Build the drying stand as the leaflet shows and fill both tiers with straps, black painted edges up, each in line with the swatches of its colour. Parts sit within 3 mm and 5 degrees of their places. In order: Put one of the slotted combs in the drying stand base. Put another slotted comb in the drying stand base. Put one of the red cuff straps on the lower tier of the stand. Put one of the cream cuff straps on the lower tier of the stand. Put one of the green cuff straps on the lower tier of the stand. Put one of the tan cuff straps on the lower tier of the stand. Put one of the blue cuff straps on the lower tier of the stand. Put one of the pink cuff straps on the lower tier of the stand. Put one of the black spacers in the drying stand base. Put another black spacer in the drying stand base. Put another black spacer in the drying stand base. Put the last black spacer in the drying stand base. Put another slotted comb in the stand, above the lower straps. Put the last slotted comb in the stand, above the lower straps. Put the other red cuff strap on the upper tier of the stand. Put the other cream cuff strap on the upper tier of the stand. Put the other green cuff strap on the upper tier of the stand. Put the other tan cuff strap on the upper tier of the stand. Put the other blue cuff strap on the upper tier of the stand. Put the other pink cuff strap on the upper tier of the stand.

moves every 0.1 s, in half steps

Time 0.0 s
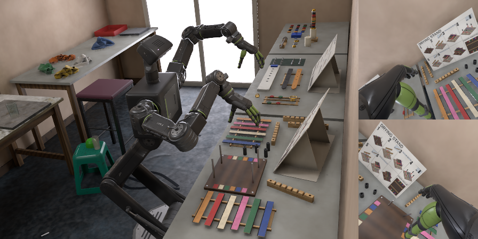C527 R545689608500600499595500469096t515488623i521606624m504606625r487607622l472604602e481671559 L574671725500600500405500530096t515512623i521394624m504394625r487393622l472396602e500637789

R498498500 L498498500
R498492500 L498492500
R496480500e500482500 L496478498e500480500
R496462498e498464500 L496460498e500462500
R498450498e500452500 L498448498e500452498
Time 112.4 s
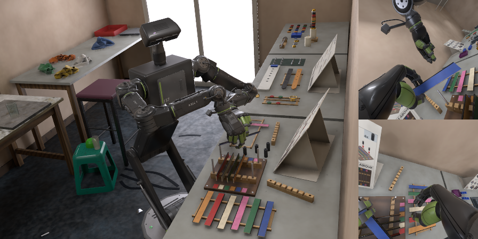C527 R532699585492598516554518418020t515529625i524564626m507564626r490540566l479540559e448660585 L544711615523569431480573566025t515474624i524434625m506434625r490459561l479460555e567712729

R491434464508528508500 L484468435464494487500
R495444472506522506500 L484468433464494487500
R495460480504516504500 L486466434464494489500
R496480490502510502500 L486468436464496489500e446536444
L486470442466496489500e450528446
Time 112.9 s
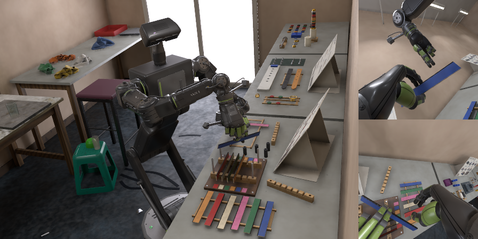C527 R531687578491597523537525410020t515529625i524564626m507564626r490540566l479540559e452653588 L541702596532541415486591538025t515474624i524434625m506434625r490459560l479460555e552725715

L487476454472496491500e459520455
R498498502 L491484468480498493500e471510467
L495488484
hold
hold
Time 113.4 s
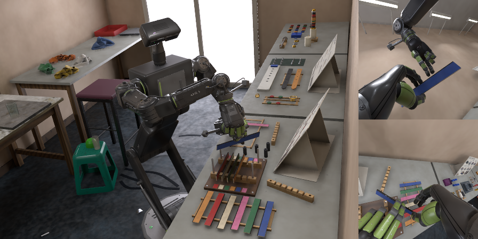C527 R531687578491597523536525410020t515529625i524564626m507564626r490540566l479540559e452653588 L539698588535526410490596525025t515474624i524434625m506434625r490459560l479460555e546728707

hold
R498498502
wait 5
L500498502
R500498502 L502498504
hold
hold
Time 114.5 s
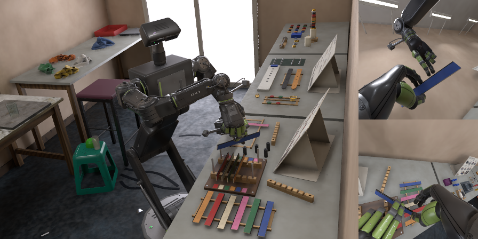C527 R531687578491597523536525410020t515529625i524564626m507564626r490540566l479540559e452653588 L540698589535526410490596525025t515474624i524434625m506434625r490459560l479460555e546728708

hold
R502514510500498504500
R503528516502496506500t500507500i500495500m500494500
R501534516
R498530512t500507500i500494500m500494500
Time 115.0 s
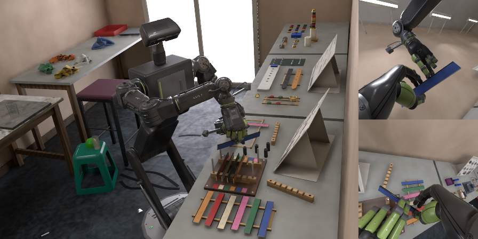C527 R531693580487596524537527411009t515535625i524560626m507559626r490540566l479540559e453656588 L540698589535526410490596525025t515474624i524434625m506434625r490459560l479460555e546728708

R496518508t500506500i500494500m500493500
Rt500506500i500494500m500494500
R498498502t500506499i500494499m500494499
Ri500498499m499497498
Rt501510496i499498498m499496497r500500498l500500499
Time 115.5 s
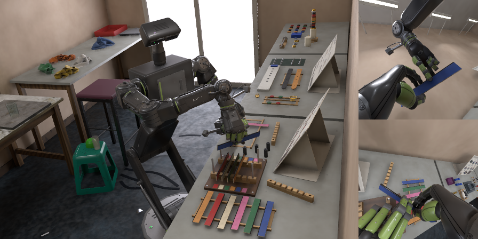C527 R531695581488596524537527411001t515538625i524554625m506554626r490540566l479540559e453657588 L540698589535526410490596525025t515474624i524434625m506434625r490459560l479460555e546728708

Rt502514495i498496498m499494497r500500497l500500497
Rm500494497
Rm500493497r500500497l501500498
Ri499495498r500500497l501501498
Rl501501498
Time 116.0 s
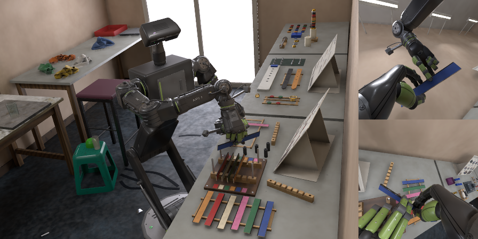C527 R531695581488596524537527411000t515540625i523554625m507554626r490540561l479540555e453657588 L540698589535526410490596525025t516474624i524434625m506434625r490459560l479460555e546728708

Rt501512496r500500497l500500498
Rl500500498
Rr500501497l500500498 Lt500497500m500502499
Lt500499500i500501500m500501500
Rl500501498 L498496504t500501500i500499500m500499500
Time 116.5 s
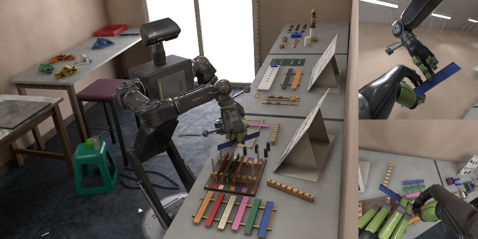C527 R531695581488596524537527411000t515540625i523554625m507554626r490541558l479540552e453657588 L540698589535526410490596525026t515475624i524434626m506434625r490459560l479460555e546728708

Rr499501498 Lt500503500i500496500m500496500
L498496506t500503500i500496500m500496500
L495492524i500495500m500495500r500500501
Rr500502499 L499488546t500501500i500497500r500500502l500500502
L520490561508502500500l500501503
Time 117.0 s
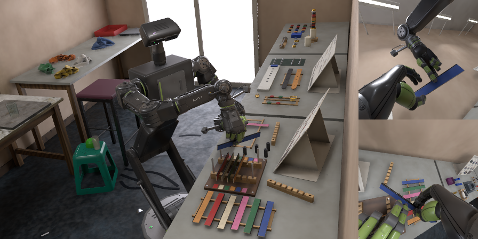C527 R531695581488596524537527411000t515540625i523554625m507554626r490543556l478541551e453657588 L540697595535527410490596525035t515478624i524428626m506428625r490459562l478460556e547728712

L542498561518506503500r500500502
L536502553526512503500r500500502l501501503e576446558
R500500502 L521506543534514503500r500500502l500500502e581430545
R502510508498494498500 L511510536536514503500r500500502e575424534
R503524518496484496500 L509510534536516505500
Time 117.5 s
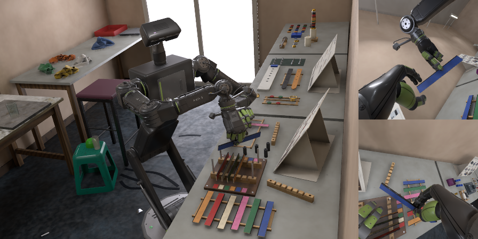C527 R532697582488597522540525412000t515540625i523554625m507554626r490543556l478541551e453658588 L547700608525552418492585551035t515478624i524428626m506428625r490459565l478461559e565714726

R505538528494476494500e488520494 L507510534538516505500r500501501e535452517
R507546534492470490500 L507508536538514505500l501500500e551416528
R509552536490468490500 L507512536536516505500e555392526
R511552536490468488500 L513508534536514505500
R511558538492466490500i500496499 L509516534538514505500
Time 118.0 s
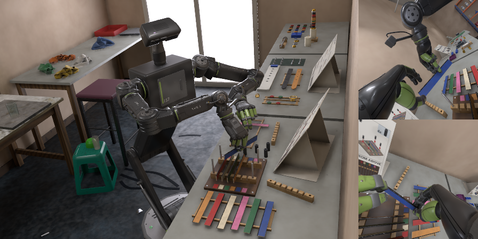C527 R535711591491599511565514426000t515540625i523554625m507554626r490543556l478541551e449665586 L550704618512577438497563578035t515478624i524428626m506428625r490460566l479461559e578692734

R511552536492466490500 L509512534536516505500
R509554538490466488500 L509514538536516505500
R509554538490468488500 L511516544538516505500
R509554538492468488500 L512522554538516505500
R509554534492468488500 L514526562534516503500
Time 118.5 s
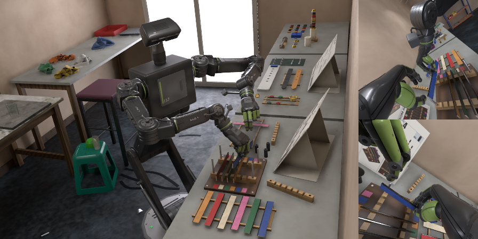C527 R539726600499600501586502449000t515540625i524555625m507554626r490543556l478541551e446675586 L553710631501594466507534594035t515478624i524428626m506428625r490460566l479461559e582675741

R509562532492470490500 L518532577530516503500
R507566526492476492500 L521538589524514501500
R503560516496486496500 L523540595516512501500
R498546506e500522506 L521542597512512498500
R496524500500500498500e500508502 L521544597510510498500
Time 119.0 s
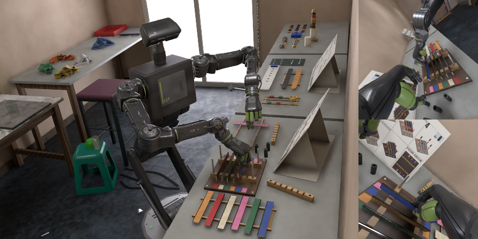C527 R540741605503600497593496463000t515540625i524555625m507554626r490543556l478541551e445685588 L559721657498598482518518597035t515478624i524428626m506428625r490460566l479461559e576667760

R496506500 L521542595508510498500
L523542595508510498500
L523542597508510498500
L523542597508510498500
L525542595508510496500
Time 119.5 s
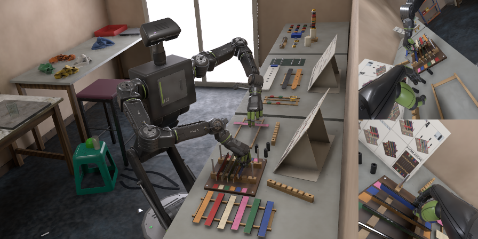C527 R540741605504600497592496462000t515540625i524555625m507554626r490543556l478541551e445685588 L566733683498599489526511596035t515478624i524428626m506428625r490460566l479461559e565659777

L523542595508512496500
L523542597508512498500e467486533
L525542595508510498500e469494529
R498498500 L525542595508510496500
L523542595508510496500
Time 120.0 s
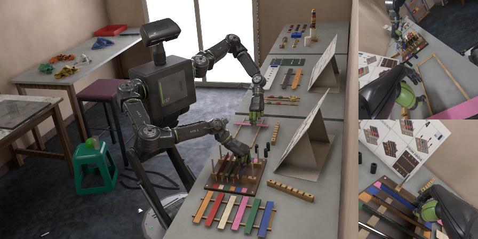C527 R540742605504600497592496462000t515540625i524555625m507554626r490543556l478541551e445685588 L573745710500600497535503594035t515478624i524428626m506428625r490460566l479461559e556655786

L521538589508510498500
L516530571506508498500
L512520550506506498500
L505510526
L500502508
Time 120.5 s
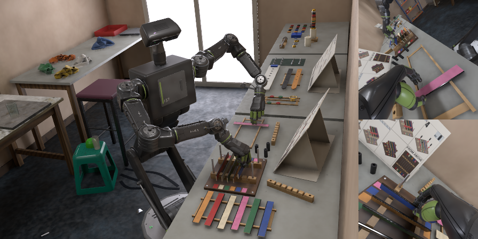C527 R540741605504600497592496462000t515540625i524555625m507554626r490543556l478541551e445685588 L576752724500600501540499592035t515478624i524428626m506428625r490460566l479461559e553655788

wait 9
L496498500
hold
hold
hold
R498506498500496500500 L502512502
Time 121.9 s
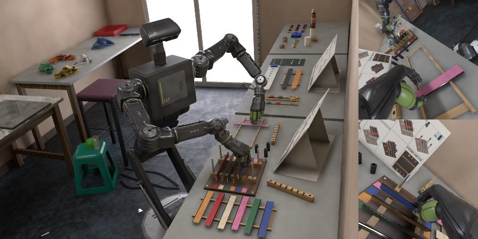C527 R541742605504600497593496463000t515540625i524555625m507554626r490543556l478541551e445685588 L576752724500600501540499592035t515478624i524428626m506428625r490460566l479461559e553654788

R498516496502494498500 L504526504498498500500
R498520496 L504528502
R498518498 L500520500t500495500i500506500m500506500
R498516502 L498510500t500490500m500510500
R496514502 Lt500494500i500506500m500505500
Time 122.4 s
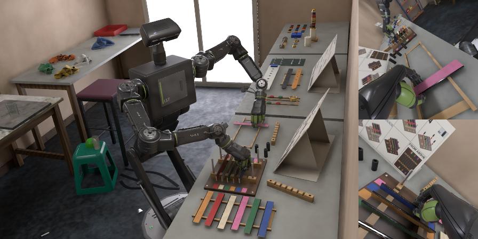C527 R541747604504600498593495465000t515540625i524555625m507554626r490543556l478541551e444688588 L577758724500600500539499592025t515473625i524433626m506434626r490460566l479461559e556657786

Lt500501500i500506500m500500499
Lt500497499i500502499m500503499
Lt500495499r500499498l500500498
Lr500500497
Ll500500497
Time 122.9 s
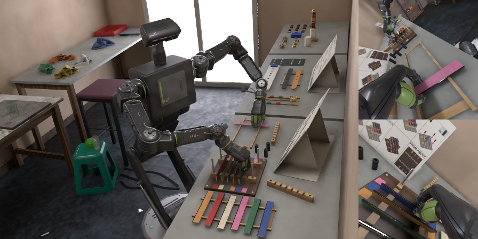C527 R541747604504600498593495465000t515540625i524555625m507554626r490543556l478541551e444688588 L577758724500600500539499592025t515474624i524434625m507434626r490460563l479461558e556657786

Li499502500r500500497
Ll500499498
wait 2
R498498500t501506498i499498499m499497498
R498496500t500499500i500499500m500499500
Rt500498500i500502500m500502500
R500494500t500496500i500504500m500504500 L498494500
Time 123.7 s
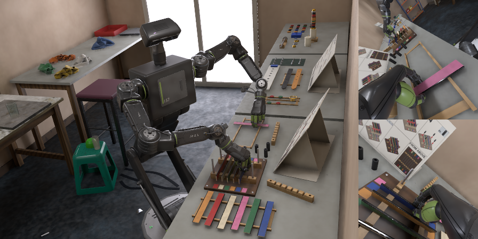C527 R541747604504600498593495465003t515538625i524555626m507555626r490543556l478541551e444688588 L577758724500600500539499592025t515474624i523434625m507434626r490460561l479460555e556657786

R498490500t500496500i500505500m500505500 L498476500
R498484500i500503500m500504500r500499501l500499501 L498458496500498500500
R496476500t500499500r500499502l501498503 L501446474504490500500
R496468502t500496500i500504500m500504500r500498506l500498505 L502442444506482500500
R496460504496500496500t500495500i500505500m500505500r500499504 L507448420508474502500
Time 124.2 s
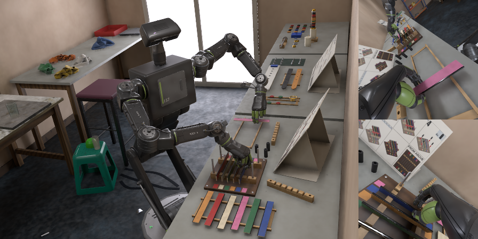C527 R540743604505600498593495465012t515534625i524560625m507561626r490542559l479539554e444686588 L578747718500600503533497595025t515474624i523434626m507434626r490460561l479460555e554654787

R496454508492502492500r500499507l500500502 L509454406508468502500
R491452518487506484500r500499505l501500502e490492496 L509458400510466502500
R487450528483510475500r500499503e488502498 L507458402510464502500
R485450534479510471500r500500502e490510500 L507456402508464502500
R483450533479510469500r500500501l500500502 L505456402508464502500
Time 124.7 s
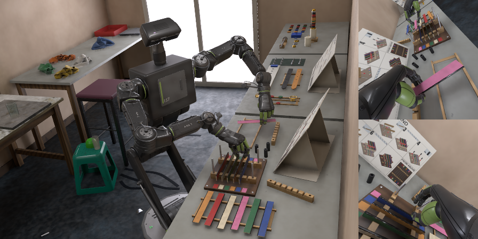C527 R539730609521597485589474461020t515529625i524565625m507565626r490540565l479539557e441686587 L581737693496599511503490599025t515474624i523434626m507434626r490460561l479460555e565657777

R485450534479512469500 L501454400510464502500
R487450532479512471500l500500502 L497456402510464502500
R489452532479510471500 L493454402510464502500
R489452532479510469500 L487454404510464502500e545534403
R491454528479510469500 L481454405510464500500
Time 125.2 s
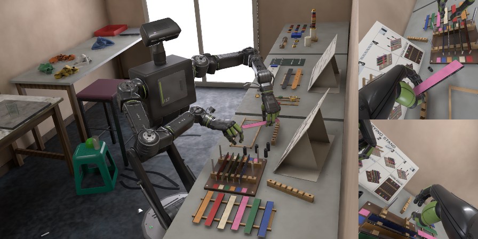C527 R537716617544582464573444461020t515529625i524565625m507565626r490540566l479539560e443692590 L581725666488598517471480594025t515474624i523434626m507434626r490460561l479460555e578669756

R495456526477512471500e533514519 L475452407510464500500
R501460524477512471500e537510519 L469454409508464502500
R507462520479510471500e537510521 L465454409508466502500
R514468514479510471500e535512523 L461454411510466502500
R522472507479512469500 L459452413510466502500
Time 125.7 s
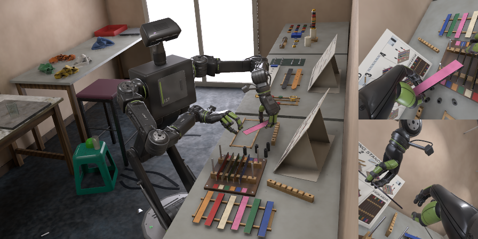C527 R539705622559559445550420469020t515529625i524565625m507565626r490540566l479539560e452695595 L573713641480596521443472577025t515474624i523434626m507434626r490460561l479460555e584672724

R534478497479512469500e531522529 L459454415510466500500
R542486491481510473500e525530533 L460458421508470500500
R536492491485508480500 L466466437506476502500
R526494495489504484500 L475474457504482502500
R512494498492502490500 L487486480502490500500
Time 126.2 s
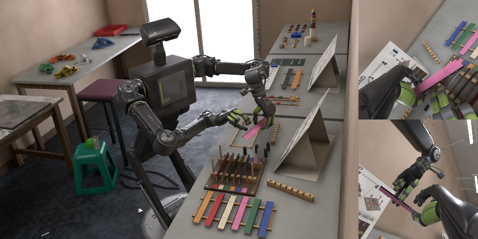C527 R549701619564535432529407479020t515529625i524565625m507565626r490540566l479539560e458700602 L565704622473594522427466558025t515474624i523434626m507434626r490460561l479460555e579667698

R502496502 L494492494
hold
hold
hold
hold
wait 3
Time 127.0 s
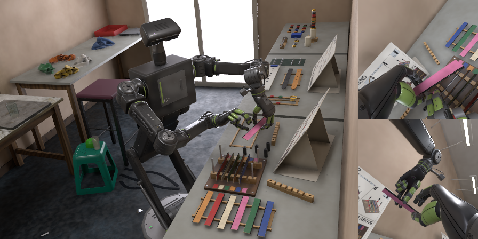C527 R550701620565533431527406480020t515529625i524565625m507565626r490540566l479539560e459700603 L564703621473594521426466557025t515474624i523434626m507434626r490460561l479460555e579667697

R508498490502500502500
R519498479502502502500t500507500i500494500m499494500
R521502475
R517506481t500507499i499494499m500493499
R508504488t500506499i499494499m500493499
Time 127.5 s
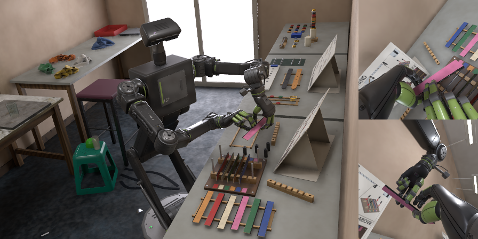C527 R554702615564534431528406479008t515536625i524559625m506559626r490540566l479539560e459700603 L564703621473594521426466557025t515474624i523434626m507434626r490460561l479460555e579667697

Rt500505500i500495500
Rm500495500
R498498502t500499500i500496501m500500499
Rt500504499i499499500m500498499
Rt501509497i499497498m500497498r500500499l500500499
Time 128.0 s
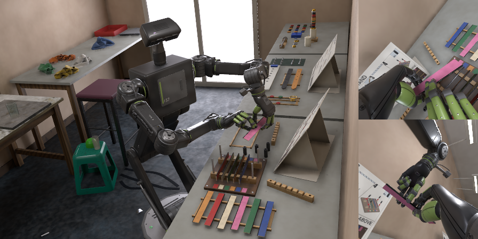C527 R555702614564534431528406479002t515537625i524554627m506555625r490540566l479539560e460700603 L564703621473594521426466557025t515474624i523434626m507434626r490460561l479460555e579667697

Rt501514496i499496497m500495498r500500497l501500497
Rt502514495i499495497m499494497 Lt500497499i500501500r500499500
Rr500500497l501501497 Lt500499500m500501500r500499500
Rt502512496i499494498r500500497l501500497 L498496500t500501500i500499500m500499500r500501500
Rr500500497l500500498 Lt500503500i500497500m500496500r500501500
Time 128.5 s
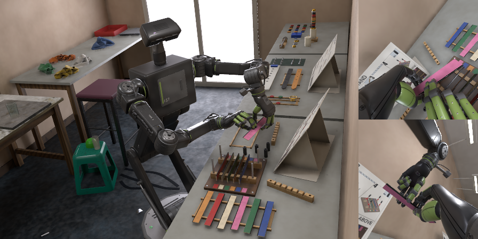C527 R555702614564534431528406479000t515540624i524555625m506554625r490540562l479540555e460700603 L564703621473594521426466557026t515475625i523433626m507434626r491459561l479460555e579666697

Rr500500497l500500498 L498494500t500505500i500495500m500495500
L506478500t500504500
R496498500500500502500r500501497l500501498 L516462505t500501500i500497500m500497500r500500501l500500501
R488504502504498508500 L535466531r500500502l500500502
R482512501508496514500e486494486 L552480562
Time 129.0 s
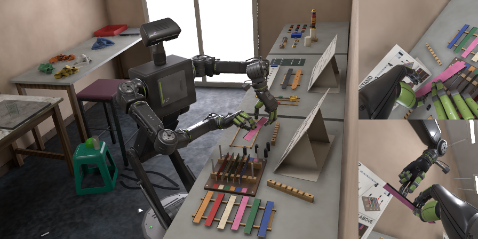C527 R554703614563537432531407478000t515540625i524554625m506554625r490541558l479540552e459700602 L569697623473594521426466557036t515479625i524428626m507428626r491460562l478460556e580664700

R474522501513496520500r499501498l500501499e479494481 L560492578500502500500r500500502l500500502
R468528501517494527500 L555500582498504498500t500498500i500502500m500502500r499500503l501501503
R464534499517494529500 L536520579496514496500l500500501
R464534497517494529500t501512496r500502499l500501499 L510542570492524494500l500501501e507518596
R468534497519492531500 L482560551488528494500e501518590
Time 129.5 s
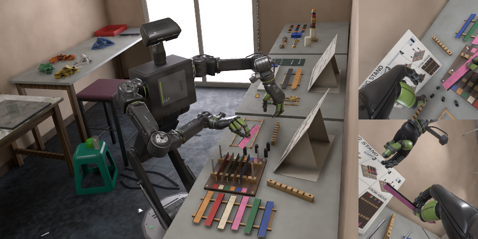C527 R546712615555560442552421468000t515540624i524554625m506554625r490542556l478542551e451699597 L580702644478595520431470566032t515477625i524430626m507430626r490460566l478460559e584667724

R472532497519492531500 L463568535488530494500e496526568
R478534493517494531500 L449572522488532494500e494528556
R484534489517494531500 L445572516486534494500
R492536488519492531500 L444572514486532492500
R498536486519494531500e496480488 L444572514486532492500
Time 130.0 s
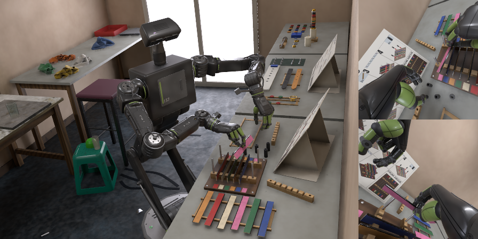C527 R541723613538582457574446461000t515540625i524554625m506554625r490543556l478542551e446696593 L568721650490599514452483586032t515476624i524430626m507430626r490460566l478461559e582673739

R505538482517494531500e504478490 L442572514486532494500
R511536480517492531500e508480494 L443572516488532494500
R517536479519492531500e514482498 L446570514488532494500
R521536477519494529500e522480501 L450566514488530494500
R523538477517494529500 L460552513490522496500
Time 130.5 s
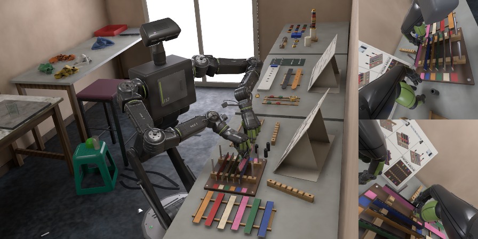C527 R544734608514596474588476459000t515540625i524554625m506554625r490543556l478542551e449691592 L554741654499600504480496598032t515476624i524430626m507430626r490460566l478461559e580680745

R523534477517494527500 L470536509492516496500
R517526483513494520500 L482516503
R510516488510496514500 L492504502498504500500
R504506494
hold
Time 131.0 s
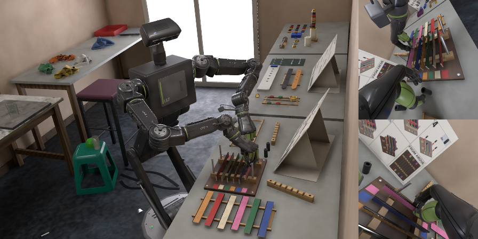C527 R548741604497599484592496462000t515540625i524554625m506554625r490543556l478542551e455689594 L551746655500600500488500599032t515476624i524430626m507430626r490460566l478461559e579682747

hold
R496498500500500500500
hold
hold
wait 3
R496508500504500500500
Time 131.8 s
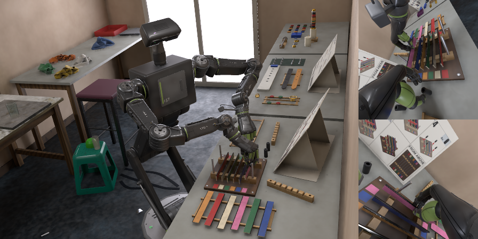C527 R548741604497599484592496462000t515540625i524554625m506554625r490543556l478542551e455689594 L551746655500600500487500599032t515476624i524430626m507430626r490460566l478461559e579682747

R496516498506500500500
R496520498
R498516500t502512496i498493497
R498516502
R498514502
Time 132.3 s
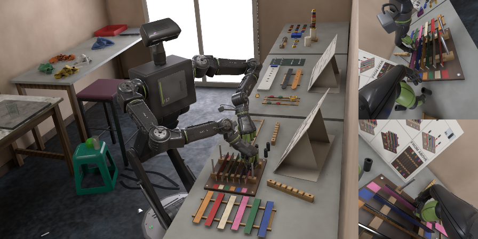C527 R548746604497599487592498462000t515540625i524554625m506554625r490543556l478542551e454691595 L551746655500600500487500599032t515476624i524430626m507430626r490460566l478461559e579682747

R498508502
R498502500
hold
hold
hold
hold
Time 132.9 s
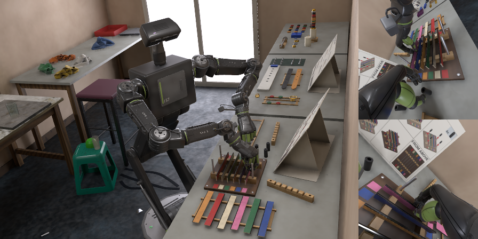C527 R548747604497599487592497462000t515540625i524554625m506554625r490543556l478542551e454692595 L551746655500600500488500599032t515476624i524430626m507430626r490460566l478461559e579682747

hold
Rt501506498i499497499m500497499 L498514500
R498500500t499500500i500499500m500499500 L496528500500498500500t500495500i500506500m500506500
R498498500t500498500i500502500m500502500 L496534502
R496496500t500496500i500504500m500505500 L498528500t500495500i500507500m500506500
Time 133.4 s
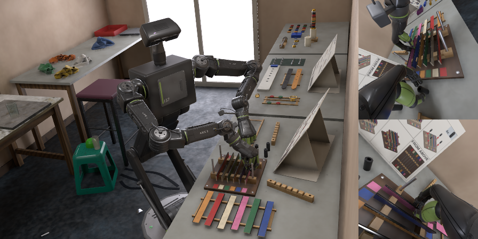C527 R548747604497599487592498462003t514537625i524555625m506555625r490543556l478542551e454692595 L550752655500600501487499599022t515472625i524435626m507435626r490460566l478461559e578684746

R496492500i500504500 L498516500t500495500i500507500m500506500
R498484500t500497500m500502500 Li500507500m500506500
R498476502r500499502l500499501 Lt500496500i500507500m500506500
R496468502t501500500r500498506l500499504e502480494 L496498502t499500500i500503500m500506500
R496466500r500498504l500498504e502476492 Li500501499m500506499
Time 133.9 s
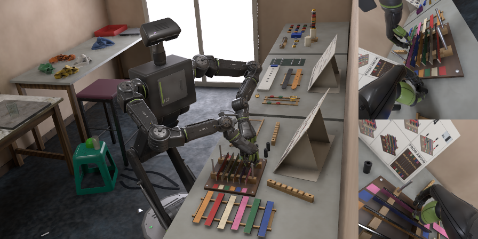C527 R548742604497599487592497462009t515534625i524558625m506558625r490541559l478541553e454690594 L550753655500600500487500599013t515470625i524442626m507443626r490460566l478461559e578685746

R498470500i500501500m500501500r500499506l501498506 Lt500496499i500504499m500502499
R498482500r500499505 Lt501490497i499506498m499502498r500499499l501500499
Rr500499505l501499504 Lt501487497i499506498r500500497l501500497
Rr500500502 Lt501489497m500503498
Rr500500501 L498498500i499506498r500500497l501500497
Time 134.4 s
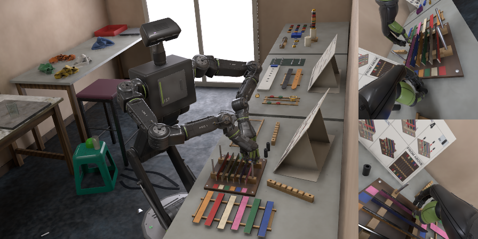C527 R548739604497599487592498462010t515535625i524559625m506559625r490540566l479539559e455687593 L550753655500600500487500599010t515468624i524443626m506444625r490460563l479461557e578685746

Lm500504498r500500497l501499498
Li498507498l501499498
R484494497 L498488498r500500497l500500498
R462488493 L500470492500496500500t502490498l500500498
R438480486 L505452476500490500500t502489497r500499497l500500498
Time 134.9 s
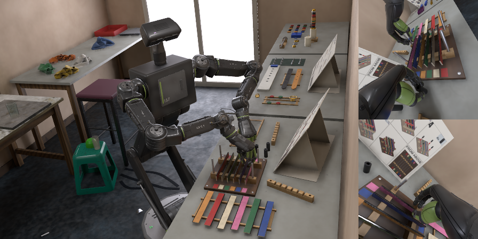C527 R543738603497599487592497461010t515535625i524559625m506559625r490540566l479539559e451687591 L551750654500600500484500599010t515468625i524443626m506444625r490460559l479460553e578685746

R417474481 L509440454500482500500l500499498
R403470477 L512434440500476500500i498508498
R397470475e405480469 L514428436500472500500i498508497r500499499l500499499e512496430
R399470477e405474475 L516428436500472498500t502489497l500499499
R401470479 L516428436500472498500t502488497r500499499
